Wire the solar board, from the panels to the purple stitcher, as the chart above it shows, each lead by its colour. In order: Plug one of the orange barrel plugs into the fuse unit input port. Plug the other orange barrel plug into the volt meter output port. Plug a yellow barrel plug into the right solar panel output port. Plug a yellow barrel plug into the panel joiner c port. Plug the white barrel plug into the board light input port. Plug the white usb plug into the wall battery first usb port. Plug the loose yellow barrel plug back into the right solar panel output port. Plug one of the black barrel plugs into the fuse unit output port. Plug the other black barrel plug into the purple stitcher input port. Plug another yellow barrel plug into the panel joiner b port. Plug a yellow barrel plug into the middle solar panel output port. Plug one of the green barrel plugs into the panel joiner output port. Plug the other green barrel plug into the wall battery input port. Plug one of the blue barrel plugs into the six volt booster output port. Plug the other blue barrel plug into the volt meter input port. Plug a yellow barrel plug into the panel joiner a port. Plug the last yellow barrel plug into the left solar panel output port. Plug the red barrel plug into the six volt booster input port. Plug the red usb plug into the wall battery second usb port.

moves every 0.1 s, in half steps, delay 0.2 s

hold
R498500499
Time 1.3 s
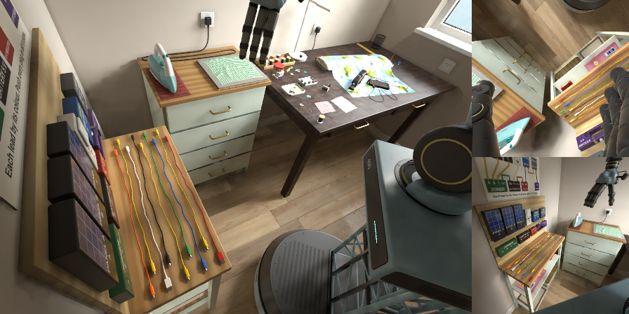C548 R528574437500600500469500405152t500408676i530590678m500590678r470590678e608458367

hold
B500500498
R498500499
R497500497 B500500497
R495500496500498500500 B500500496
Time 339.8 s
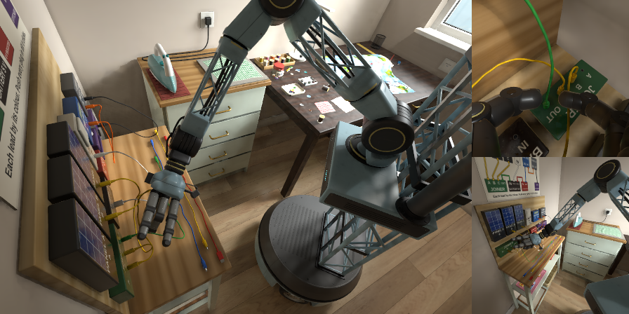C548 R459664323470551420534427441020t500477658i530623658m500520660r470625656e536539429

R550496528
R534498516
R516498506
hold
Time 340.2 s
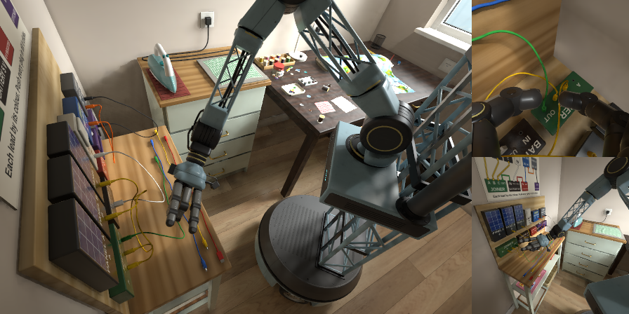C548 R471663330470551420534427441020t500477658i530623658m500520660r470625657e541535435

hold
hold
hold
hold
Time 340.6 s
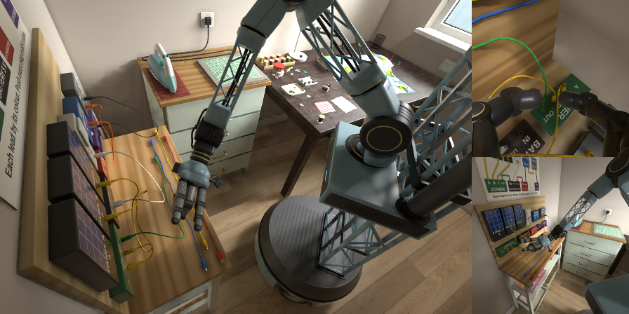C548 R473663330471551419534427441020t500477658i530623658m500520660r470625657e542534435

Re502512523
Re503526542
R500500503500502500500e505530549
Re505532549
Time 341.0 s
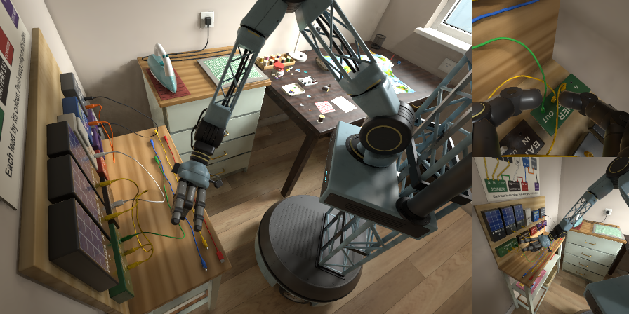C548 R473663330471552419534427441020t500477658i530623658m500520660r470625657e542535436

Re505534546
Re504534544
Re504534541
Re503534540
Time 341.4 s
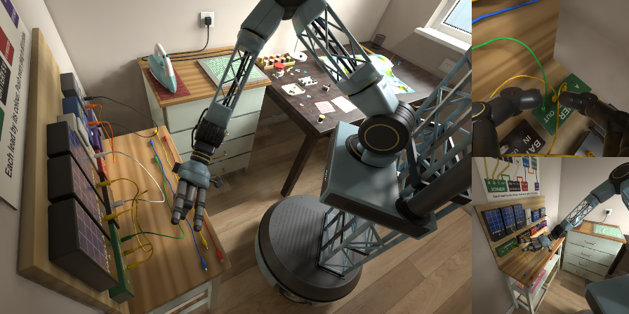C548 R473663330470552420533427440020t500477658i530623658m500520660r470625657e543544449

Re502534534
R500498503502498501500e505520525
R502498504503498503500e505498504
R505496510509498505500
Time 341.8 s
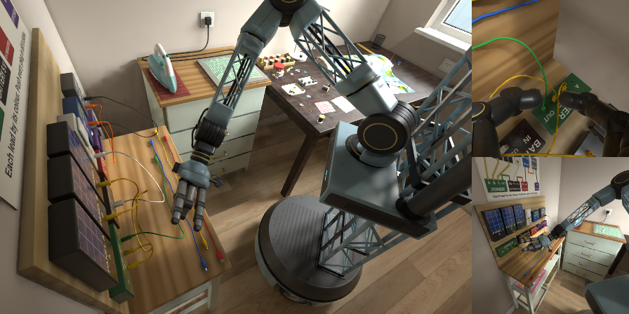C548 R473663331470552420534427440020t500477658i530623658m500520660r470625657e544550456

R508498515513496509500
R511496520519494514500
R513494527525492517500
R516492530530492518500
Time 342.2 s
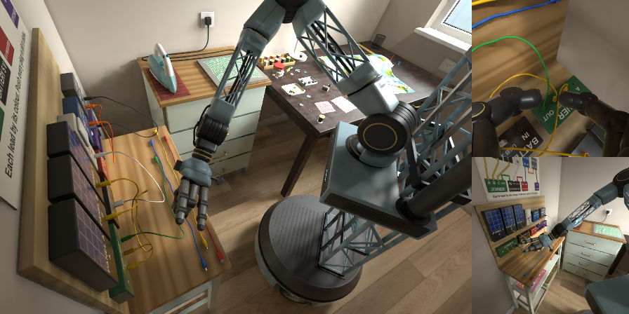C548 R474663333469556423539434436020t500477658i530623658m500520660r470625657e545546455

R516492530530492518500
R516494533531490516500
R516494533532490518500
R518492529532488518500
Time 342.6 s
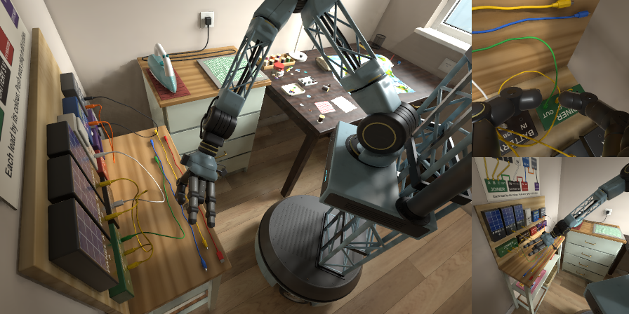C548 R477661341465568436552457426020t500477658i530623658m500520660r470625657e553535452

R517494536531488516500
R516494530532488515500
R516496530534488513500
R512496532534488513500e526436430
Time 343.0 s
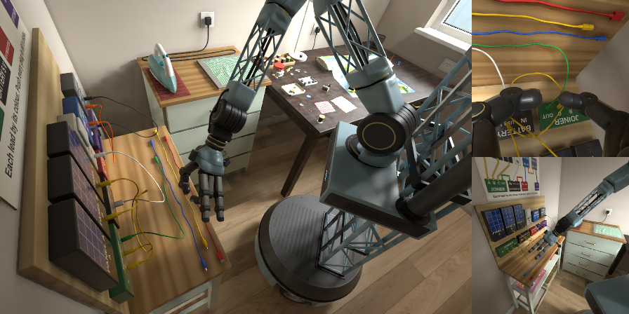C548 R481660349461577450563483424020t500477658i530623658m500520660r470625657e559524446

R506498532532488512500e524438420
R501500530532488512500e519438402
R495502527533486510500e515442391
R490502526533486508500e511452390
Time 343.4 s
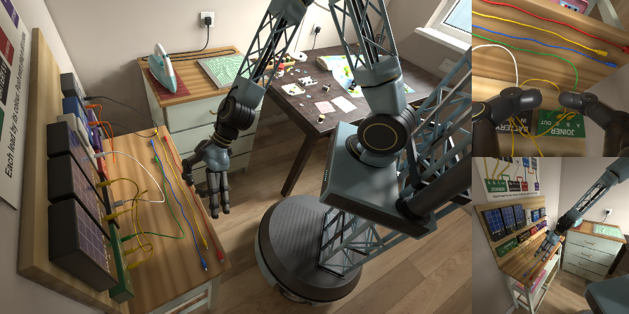C548 R482659355458583463570504429020t500477658i530623658m500520660r470625657e563515436

R486504528533488508500e508462396
R485504527533488508500e503472405
R485504527533486508500e501480413
R486506528533486508500
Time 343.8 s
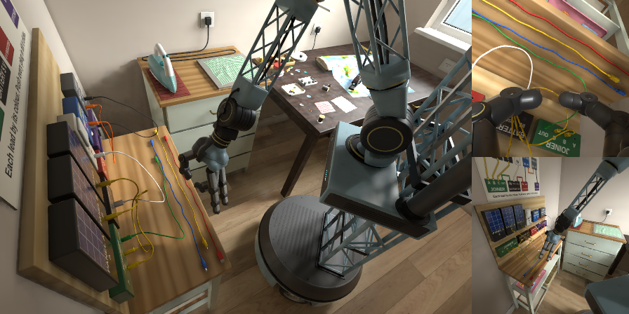C548 R479660362454587481577527442020t500477658i530623658m500520660r470625657e566505412

R486508528533486508500
R485506529534486506500
R484506528536486505500
R484508528534486503500
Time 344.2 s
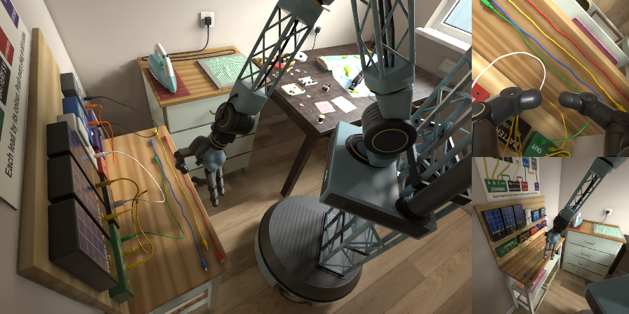C548 R476661368451587494580542458020t500477658i530623658m500520660r470625657e565503402

R482508532534484500500
R481508534535484499500
R482508530535484499500
R481508531534486498500
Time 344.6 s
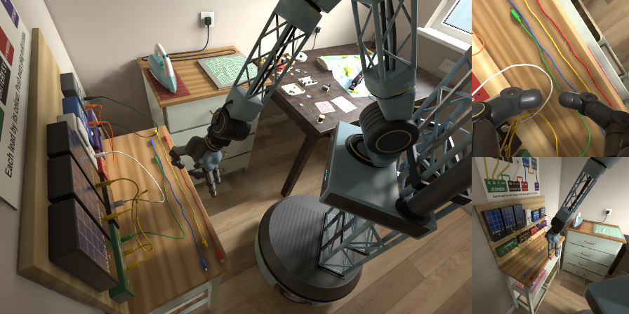C548 R472662375450586510583551480020t500477658i530623658m500520660r470625657e563503393

R481506534534486498500
R482508532532484496500
R481508534532484494500
R480508535532484494500
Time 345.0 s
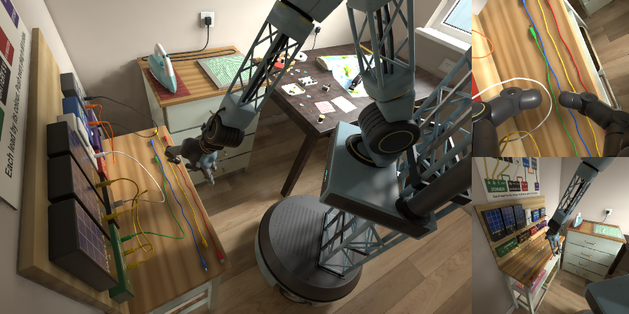C548 R468663382449582525586552503020t500477658i530623658m500520660r470625657e559506387

R480508535532484491500
R480508535530484489500
R480508535532484488500
R477510536532484488500
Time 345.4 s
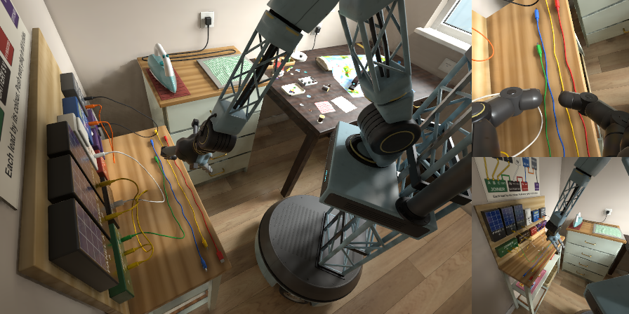C548 R464665390451578538587542526020t500477658i530623658m500520660r470625657e554510383

R471516533532484488500
R465524531529484488500
R455534527527486487500
R446542522529486485500
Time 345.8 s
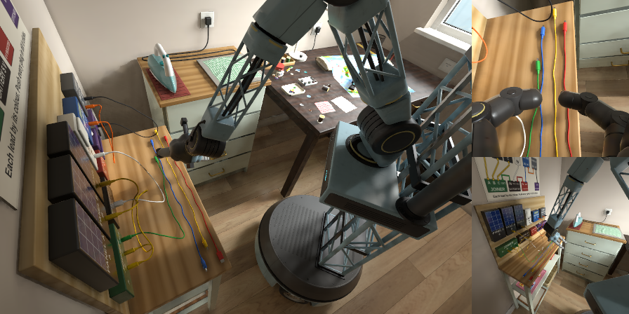C548 R458667398453573549586525545020t500477658i530623658m500520660r470625657e548515380

R440550517527486484500e438570486
R442552515524486484500
R450546515519488487500
R460536510516492490500
